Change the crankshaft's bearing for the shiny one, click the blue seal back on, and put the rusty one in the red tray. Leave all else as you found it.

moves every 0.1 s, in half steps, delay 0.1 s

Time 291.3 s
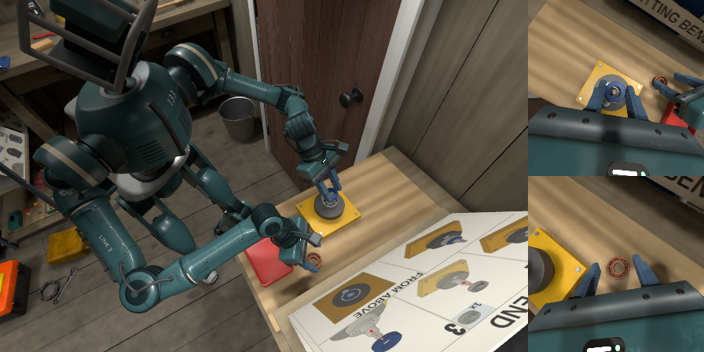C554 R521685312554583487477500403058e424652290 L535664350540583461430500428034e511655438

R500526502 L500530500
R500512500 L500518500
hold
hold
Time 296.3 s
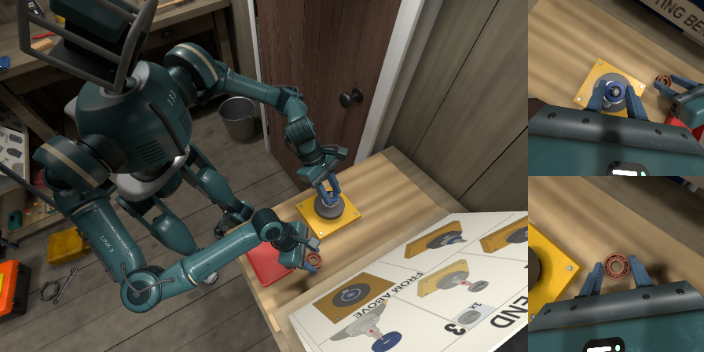C554 R520691312554583487477500403046e423654290 L535666350540583461430500428034e510655439

L500488500
L500520500
L500538502
L500538500
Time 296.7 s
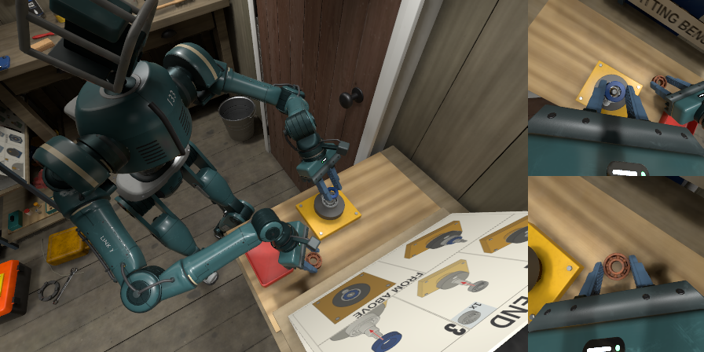C554 R520691312554583487477500403046e423654290 L535663350540583461430500428034e511654438

L500536500
L500528500500500500510
L500518500500500500508
hold
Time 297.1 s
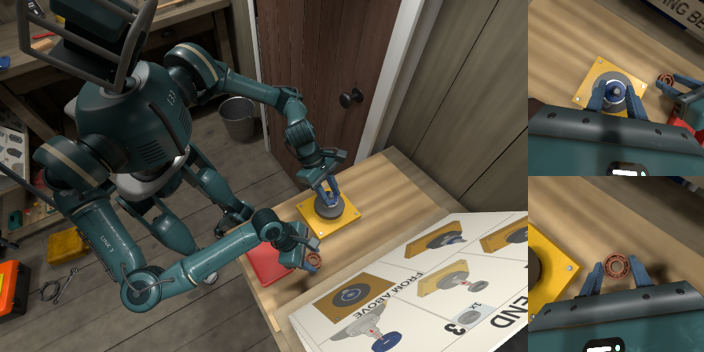C554 R520691312554583487477500403046e423654290 L535670350540583461430500428037e510657440

hold
L500498500
L500488500
L500476500e501496488
L500480500e500496490
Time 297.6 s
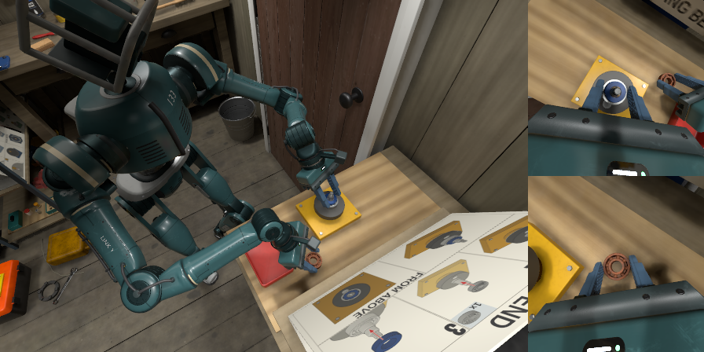C554 R520691312554583487477500403046e423654290 L535670350540583461431500428042e510657440

L500492500
hold
L500498500
L500498500500500500483
hold
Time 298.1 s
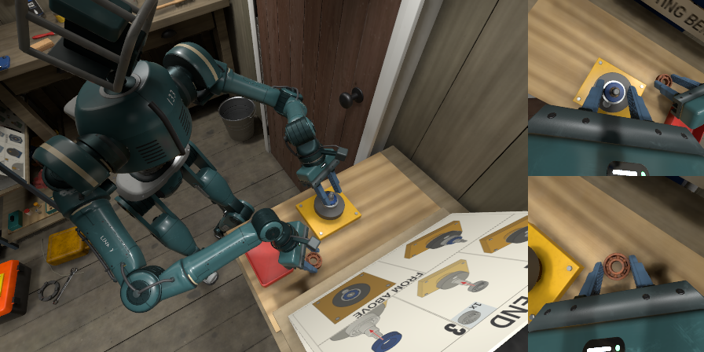C554 R520691312554583487477500403046e423654290 L535667350540583461431500428042e510656439

hold
hold
L500504500
L500512500
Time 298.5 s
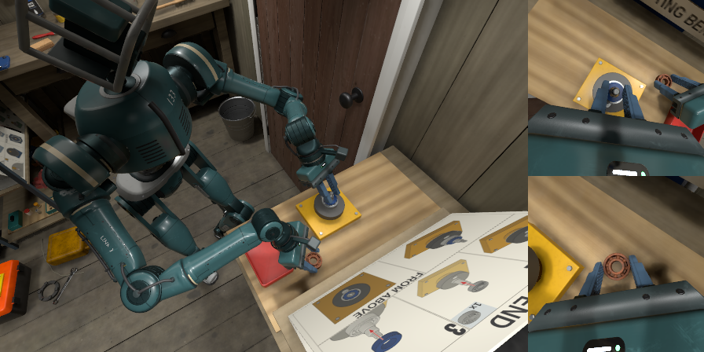C554 R520691312554583487477500403046e423654290 L535667350540583461430500428025e510656439

L500516500
L500516500
L500522502502500500500
L500528502
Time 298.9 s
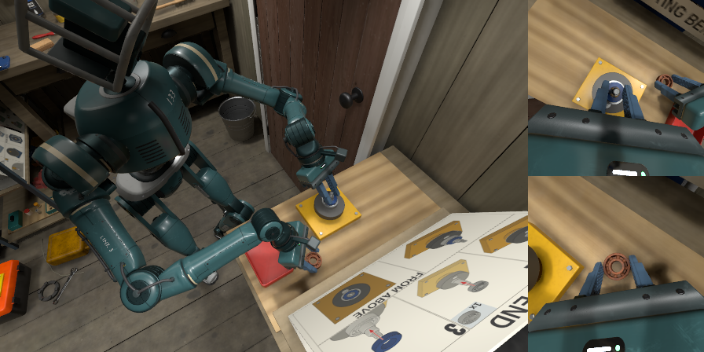C554 R520691312554583487477500403046e423654290 L535668350541582460431500428025e509657440

L500532502
L500536502
L500538500
hold
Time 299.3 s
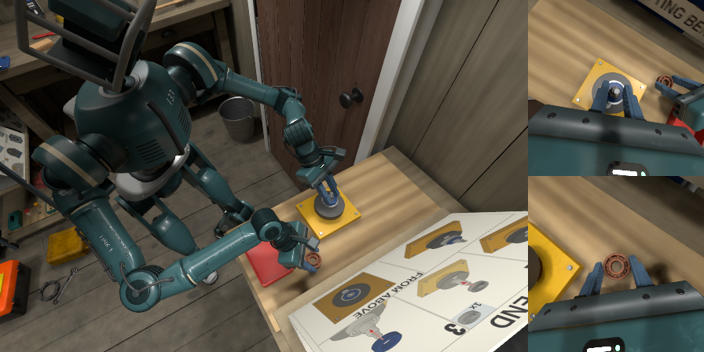C554 R520691312555583487477500403046e423654290 L535669350542581459431500428025e509658440

L500540500
hold
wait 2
L500520500
L500504500507500506518
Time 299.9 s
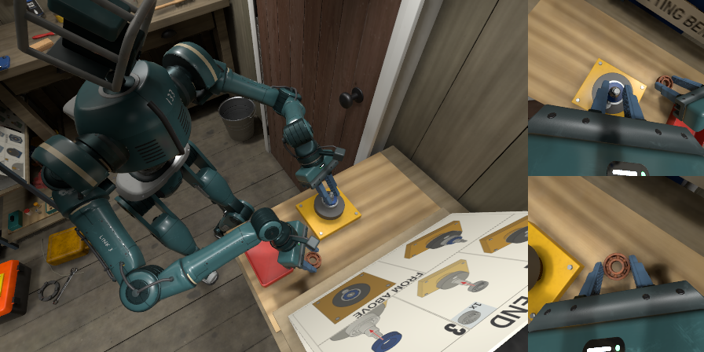C554 R520691313555583487477500403046e423654290 L535669350542581459431500428025e509658440

L500500500
hold
hold
hold
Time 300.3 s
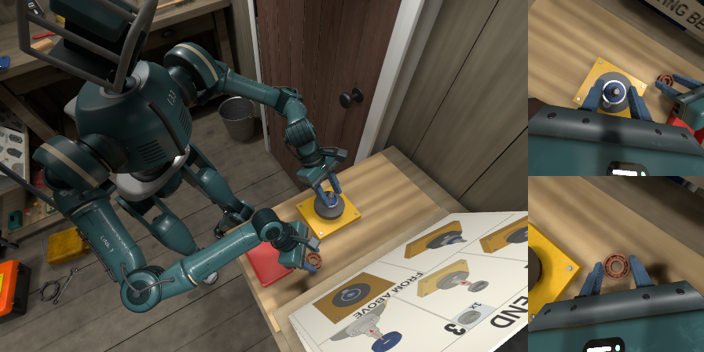C554 R520691312554583487477500403046e423654290 L535669350540583461431500428043e510657439

L500506500
L500514500
hold
L500506502
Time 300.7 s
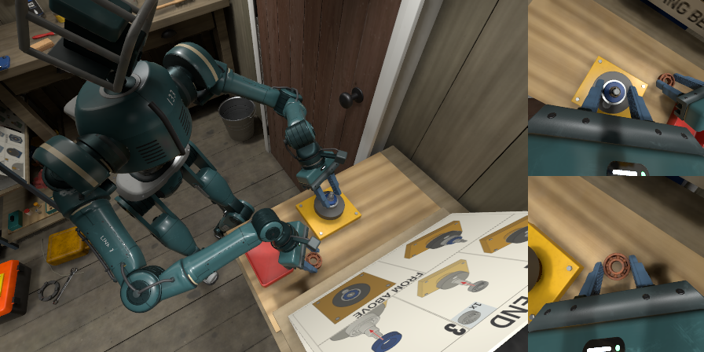C554 R520691312554583487477500403046e423654290 L535670350540583461430500428043e509657439

hold
L500500500500500500460
L500500500500500500460
L500500500500500500460
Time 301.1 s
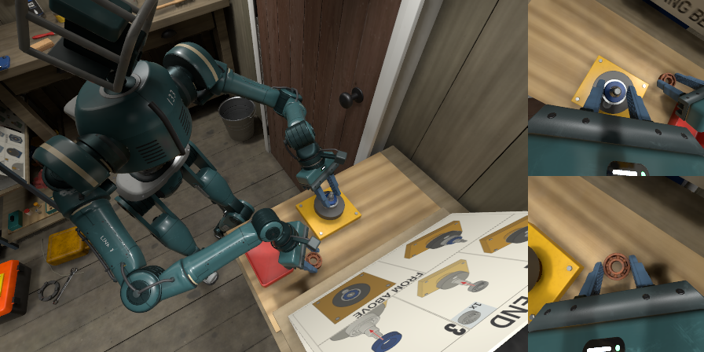C554 R520691312554583487477500403046e423654290 L535671350540583461431500428035e509658440

hold
hold
hold
L500498500
L500496500
L500494500
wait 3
L500492500498500500524
hold
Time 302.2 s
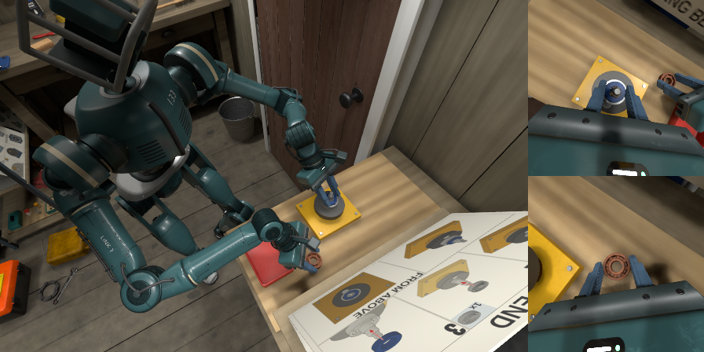C554 R520691312554583487477500403046e423654290 L535671350540583461431500428034e509658440

L498498502
L498504502502500500500
hold
L500502500
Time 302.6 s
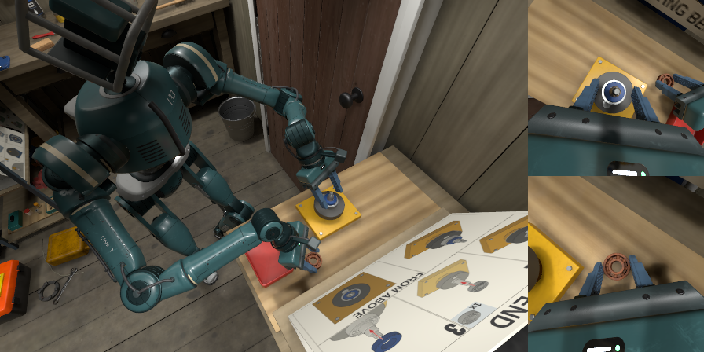C554 R520691312554583487477500403046e423654290 L535669350540583461431500428058e509657440

R500490500 L500492500
R500474500 L500476500
R496448499 L500450502500500500527
R486424499 L498424508
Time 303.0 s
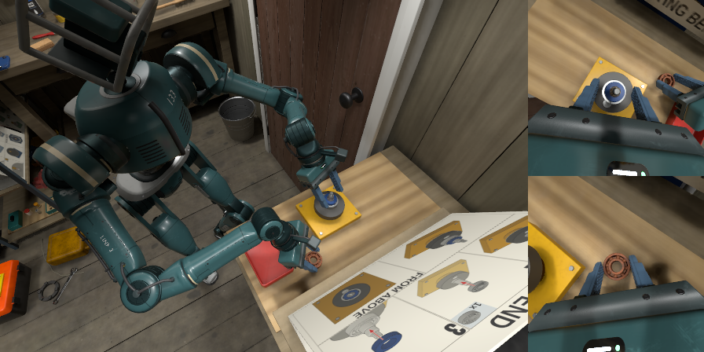C554 R520689312554583487477500403046e423653290 L535667350540583461431500428058e510656439

R459426501500496500500 L498422530
R426456503500492500500 L493444564
R403486504500492500500 L492466588
R394498506502490500500 L489476598e500482594
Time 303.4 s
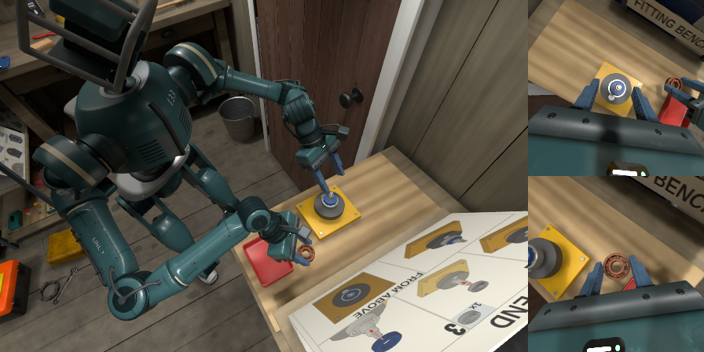C554 R512676313555583488480500402046e419649285 L534654357540583461430500428058e512650441

R405516506502492502500 L490484586e497478589
R423546504500494502500 L493490564500500502500
R448564503500496502500 L496496538
R477560501
